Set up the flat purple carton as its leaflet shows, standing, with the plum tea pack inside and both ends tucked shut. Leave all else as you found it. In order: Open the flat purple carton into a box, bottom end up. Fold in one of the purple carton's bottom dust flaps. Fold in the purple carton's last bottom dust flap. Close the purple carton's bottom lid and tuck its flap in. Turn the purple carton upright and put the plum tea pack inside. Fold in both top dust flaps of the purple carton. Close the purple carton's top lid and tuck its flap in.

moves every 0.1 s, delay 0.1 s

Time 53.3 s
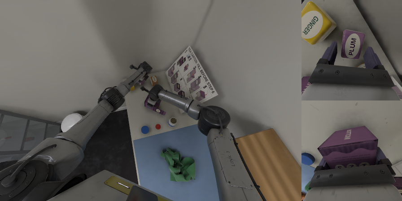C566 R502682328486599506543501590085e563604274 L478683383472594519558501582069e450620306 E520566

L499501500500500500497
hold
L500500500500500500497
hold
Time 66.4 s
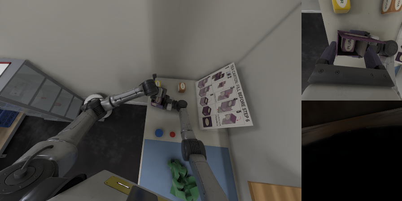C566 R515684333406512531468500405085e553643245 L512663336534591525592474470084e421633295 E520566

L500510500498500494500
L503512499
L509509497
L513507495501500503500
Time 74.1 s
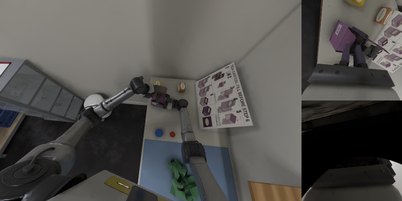C566 R515680333406512531468500405085e553645242 L505661336556582512581443517014e413640286 E520566

R501487500 L489484506475488479500
R500490500 L490483507473490480500
R499493500 L491481508472491480500
R500496500 L493480509471493482500
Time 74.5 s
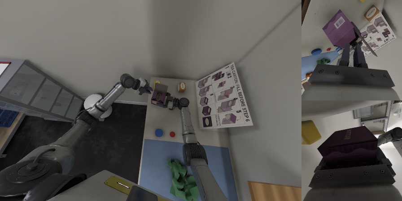C566 R515674333406512531468500405085e555646240 L500654338578562497554435554014e410642281 E520566

L495480509469495483500
L498480511469496484500
L501481512469498485500
L506483511470501487500
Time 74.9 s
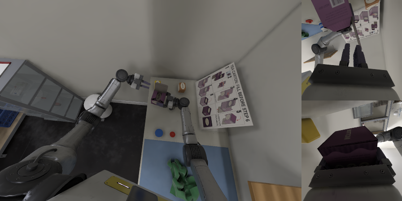C566 R515673333406512531468500405085e555647239 L498645343592534482532457584014e414643282 E520566

L511486510471502488500
L513490507475503490500
L512495504480504493500
L507498502488502496500
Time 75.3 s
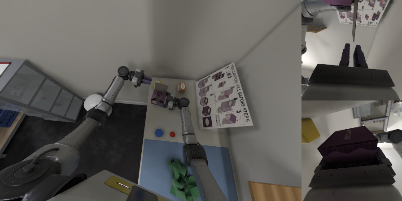C566 R515673333406512531468500405085e555647239 L502638347595504470531494595014e426641287 E520566

hold
L500500500
hold
L502500500
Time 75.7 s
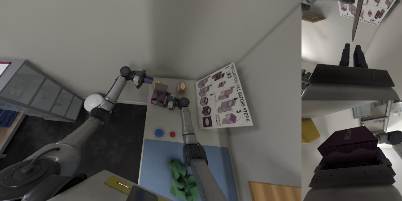C566 R515673333406512531468500405085e555647239 L503638348595500469531500595014e427641287 E520566

L511501497
L520501493
L523500492
L519499493500500500492
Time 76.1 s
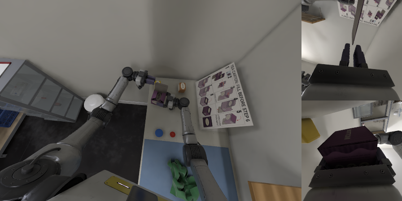C566 R515673333406512531468500405085e555647239 L509638346595500469531500595014e431642286 E520566

L510499497
L503500499
hold
L500501500501500499500
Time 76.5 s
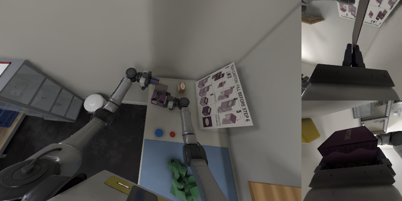C566 R515673333406512531468500405085e555647239 L513638344595500469531500595002e432642286 E520566

L500501499507500497500
L499500497515500495500
L498501494525500492500
L497502493532500490500
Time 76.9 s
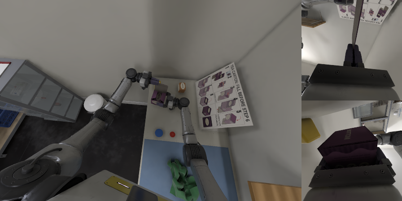C566 R515673333406512531468500405085e555647239 L513638343595500469531483594002e432644284 E520566

L497504493536500488500
L497505493538500487500
L498506493539500487500
L499507494539500487500
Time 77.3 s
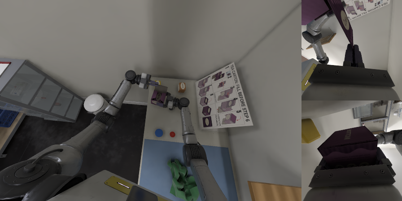C566 R515673333406513531468500405085e555647239 L512640340595499469522431569003e433646281 E520566

L499508496539500488500
L499509497539500488500
L499509498539500487500
L500509500538500487500
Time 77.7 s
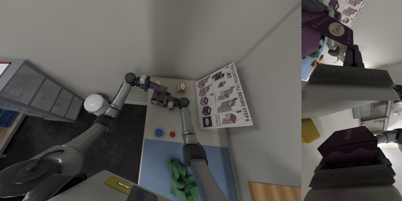C566 R515673333406512532468500405085e555647239 L511643338595500468505402518002e435648278 E520566

L501509501536500488500
L501508502533500490497
L501506502528500492500
L500504502521500493518
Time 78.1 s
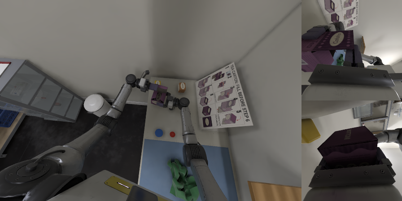C566 R515673333406512532468500405085e555647239 L511647339595499468490405471002e436648278 E520566

L500502501511500496500
L500500501504499499500
hold
L500500500500500500500
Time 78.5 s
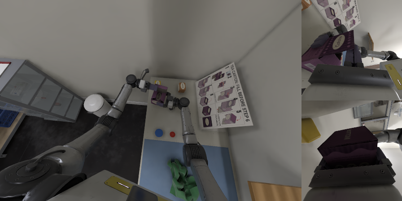C566 R515673333406512532468500405085e555647239 L511648339595500468484413453004e437648278 E520566

hold
L499500501500500500510
L491499503498500501500
L482499506496500501507
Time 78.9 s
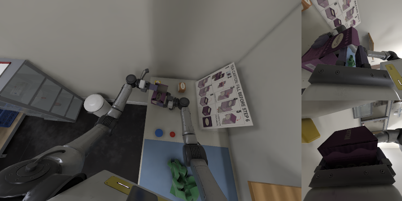C566 R515673333406512532468500405085e555647239 L511648339595500468484413453029e437648278 E520566

L478499507496500501500
L481498510495500502500
L495489523492500503500
L507481536490500503500
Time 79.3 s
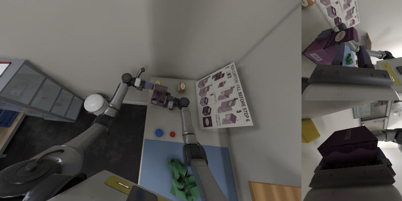C566 R515673333406512531468500405085e555647239 L503647343595500468486409460036e434645283 E520566

L509484527493500502500
L504494509
hold
hold
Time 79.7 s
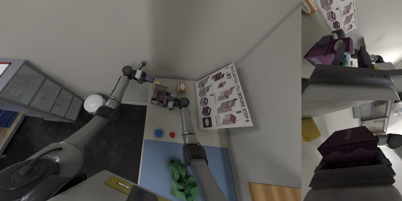C566 R515673333406512531468500405085e555647239 L505642352595499468489406468036e436640289 E520566

L513500498500500500500
L526500495499500500500
L531501491
L528503489
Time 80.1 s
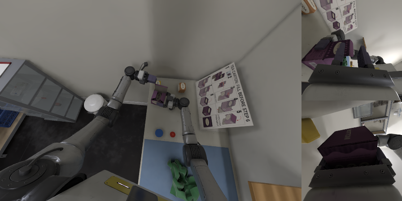C566 R515673333406512531468500405085e555647239 L513642350595499468489406469036e441641288 E520566

L519505490501500500500
L509508491502500499500
L502509493504500499500
L499509494506500498500
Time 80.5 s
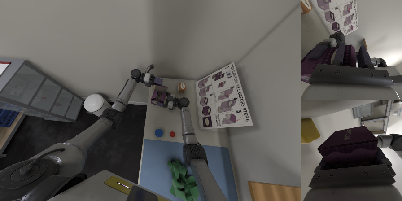C566 R515673333406512531468500405085e555647239 L520644346595499468488406467036e444642286 E520566

L498507495508500497500
L498505495510500497500
L498503493512500497500
L498502492513499496500
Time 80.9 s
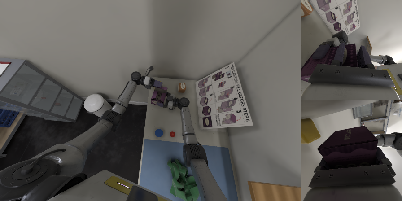C566 R515673333406512531468500405085e555647239 L519647343595499468484413454036e443645282 E520566

L497502492514499495500
L497502491515500495500
L497502491516500495500
L497502491516500495500
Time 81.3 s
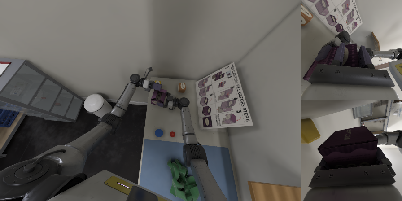C566 R515673333406512531468500405085e555647239 L518648340595499469479424439036e442647279 E520566

L497503491516500494500
L497504491516500494500
L497505492516500495500
L497505492516500495500
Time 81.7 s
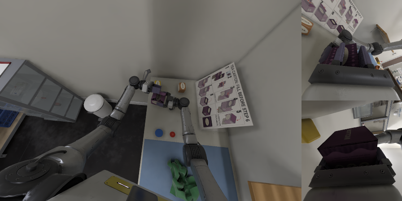C566 R515673333406512531468500405085e555646239 L516649336595499468473446420036e441650275 E520566

L498506492516500495500
L498506492516500495500
L498507493516500495500
L498507493516500495500
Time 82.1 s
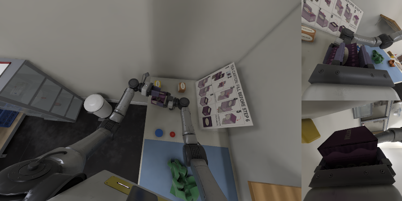C566 R515673333406512531468500405085e555647239 L515651333595499468470467411036e440651272 E520566

L498508494516500495500
L498507495515500495500
L499505497509500497500
hold
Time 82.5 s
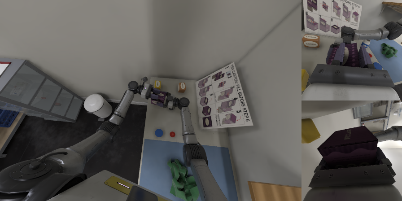C566 R515673333406512531468500405085e555646239 L514654330595499468468492406036e439653269 E520566

hold
hold
L500504498506500498500
R500499500 L499507496513500496500
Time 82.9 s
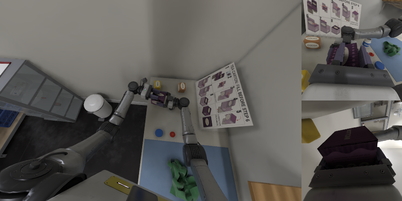C566 R515673333406512532468500405085e555647239 L514655329595499468468499405036e439653268 E520566

L499508496514500495500
L499508497511500496500
L500506498508500498500
L500504499505500499500
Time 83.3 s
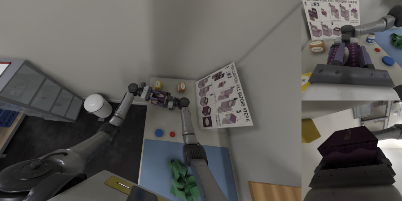C566 R515673333406512532468500405085e555647239 L514658328595499468469517407036e439654267 E520566

L500502499500500500500
L499502499495500501500
L499501496494500502500
L498501493495500502500
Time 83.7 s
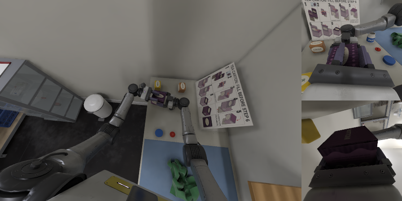C566 R515673333406513531468500405085e555647239 L513659327595499468469514406036e439654266 E520566

L497501491496500501500
L497500491497500501500
L498502493
L499504496500500500500
